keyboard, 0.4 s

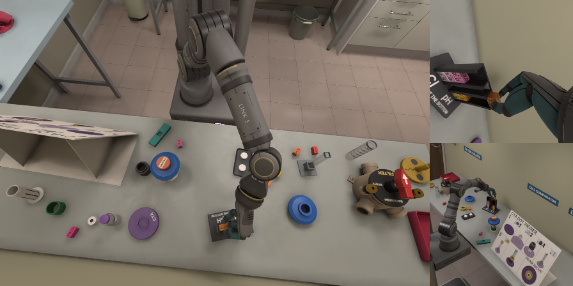R 44 545 8, -57 82 -12, 19 -1 -98, 5, tips 13 26 104, 13 49 105, 6 37 53. Base. Camera 680, 3 91 42, 100 -3 0

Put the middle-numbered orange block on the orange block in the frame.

> x5 thumb -1 -12 4 index -2 12 5
